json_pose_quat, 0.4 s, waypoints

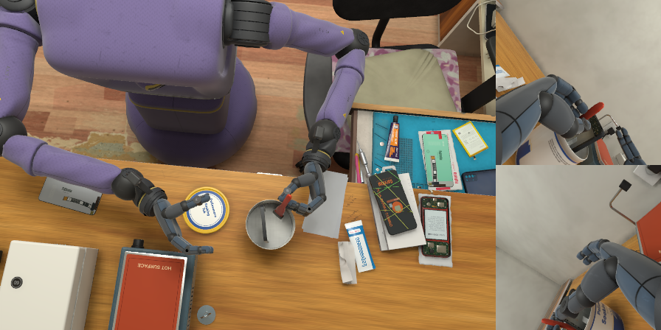R 607 210 283, -13 97 20, 99 14 0, 83, tips 17 -11 104, 26 92 107, 7 92 107. L 546 383 243, 61 -77 16, -78 -63 -4, 5, tips 15 -19 106, 26 -40 100, 7 -40 100. Camera 686 295 1111, -24 -1 -97, -10 100 1
{"right": {"position": [0.607, 0.210, 0.283], "rotation": [0.584, -0.417, -0.477, -0.508], "gripper": 0.083, "thumb": [0.017, -0.011, 0.104], "index": [0.026, 0.092, 0.107], "middle": [0.007, 0.092, 0.107]}, "left": {"position": [0.546, 0.383, 0.243], "rotation": [0.319, 0.577, -0.291, 0.693], "gripper": 0.005, "thumb": [0.015, -0.019, 0.106], "index": [0.026, -0.040, 0.100], "middle": [0.007, -0.040, 0.100]}}

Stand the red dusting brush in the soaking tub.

{"right": {"position": [0.608, 0.210, 0.283], "rotation": [0.584, -0.416, -0.476, -0.509], "thumb": [0.017, -0.011, 0.105]}, "left": {"position": [0.547, 0.383, 0.241], "rotation": [0.319, 0.579, -0.290, 0.692], "gripper": 0.000, "thumb": [0.016, -0.032, 0.103], "index": [0.026, -0.036, 0.098], "middle": [0.007, -0.036, 0.098]}}
